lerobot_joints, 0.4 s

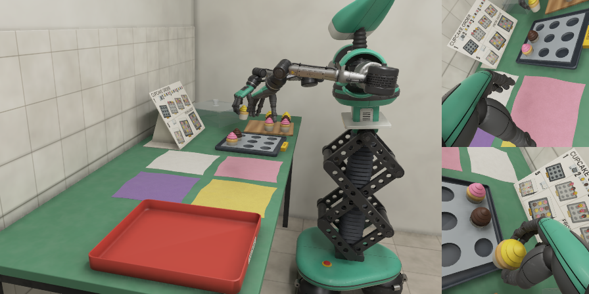R joints 64 44 -59 94 69 -62 -1, 564 -122 139, 0 0 -100, 73 69 0, 47, tips 15 14 125, 24 78 125, 6 75 125, -10 41 62, -22 40 56. L joints 83 101 -74 116 114 -62 -35, 396 370 233, -1 1 -100, -70 72 1, 96, tips 15 12 123, 21 -106 124, 4 -106 125, -13 -107 122, -28 -104 102. Torso joints 278. Base. Camera 241 1885 585, 20 -93 -30, -98 -22 2
{"right_j1.pos": 64.3, "right_j2.pos": 43.7, "right_j3.pos": -59.5, "right_j4.pos": 94.1, "right_j5.pos": 68.8, "right_j6.pos": -62.0, "right_j7.pos": -0.7, "right_grip.pos": 49, "right_thumb_x.pos": 14.8, "right_thumb_y.pos": 14.5, "right_thumb_z.pos": 124.5, "right_index_x.pos": 23.9, "right_index_y.pos": 77.8, "right_index_z.pos": 125.3, "right_middle_x.pos": 6.1, "right_middle_y.pos": 75.5, "right_middle_z.pos": 124.9, "right_ring_x.pos": -10.0, "right_ring_y.pos": 41.2, "right_ring_z.pos": 61.6, "right_little_x.pos": -21.6, "right_little_y.pos": 40.3, "right_little_z.pos": 56.1, "left_j1.pos": 82.8, "left_j2.pos": 100.9, "left_j3.pos": -73.7, "left_j4.pos": 115.9, "left_j5.pos": 113.8, "left_j6.pos": -61.7, "left_j7.pos": -35.0, "left_grip.pos": 100, "left_thumb_x.pos": 15.1, "left_thumb_y.pos": 12.0, "left_thumb_z.pos": 123.1, "left_index_x.pos": 21.1, "left_index_y.pos": -105.7, "left_index_z.pos": 124.2, "left_middle_x.pos": 4.0, "left_middle_y.pos": -106.3, "left_middle_z.pos": 125.3, "left_ring_x.pos": -12.5, "left_ring_y.pos": -106.8, "left_ring_z.pos": 121.6, "left_little_x.pos": -28.1, "left_little_y.pos": -104.4, "left_little_z.pos": 102.2, "t1.pos": 277.5, "forward.pos": 0.0, "left.pos": 0.0, "turn_left.pos": 0.0}

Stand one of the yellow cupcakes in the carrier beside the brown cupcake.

{"right_j1.pos": 62.6, "right_j2.pos": 37.3, "right_j3.pos": -63.4, "right_j4.pos": 89.8, "right_j5.pos": 62.8, "right_j6.pos": -57.6, "right_j7.pos": 2.3, "right_grip.pos": 33, "right_thumb_x.pos": 14.8, "right_thumb_y.pos": 17.9, "right_thumb_z.pos": 124.4, "right_index_x.pos": 23.6, "right_index_y.pos": 76.7, "right_index_z.pos": 125.1, "right_middle_x.pos": 6.2, "right_middle_y.pos": 74.1, "right_middle_z.pos": 124.5, "right_ring_x.pos": -10.2, "right_ring_y.pos": 41.3, "right_ring_z.pos": 61.4, "right_little_x.pos": -21.3, "right_little_y.pos": 40.3, "right_little_z.pos": 56.1, "left_j1.pos": 82.9, "left_j2.pos": 100.9, "left_j3.pos": -73.5, "left_j4.pos": 116.0, "left_j5.pos": 113.9, "left_j6.pos": -61.8, "left_j7.pos": -34.9, "left_grip.pos": 100, "left_thumb_x.pos": 15.1, "left_thumb_y.pos": 12.0, "left_thumb_z.pos": 123.1, "left_index_x.pos": 21.1, "left_index_y.pos": -105.7, "left_index_z.pos": 124.2, "left_middle_x.pos": 4.0, "left_middle_y.pos": -106.3, "left_middle_z.pos": 125.3, "left_ring_x.pos": -12.5, "left_ring_y.pos": -106.8, "left_ring_z.pos": 121.6, "left_little_x.pos": -28.1, "left_little_y.pos": -104.4, "left_little_z.pos": 102.2, "t1.pos": 276.6, "forward.pos": 0.0, "left.pos": 0.1, "turn_left.pos": 0.0}
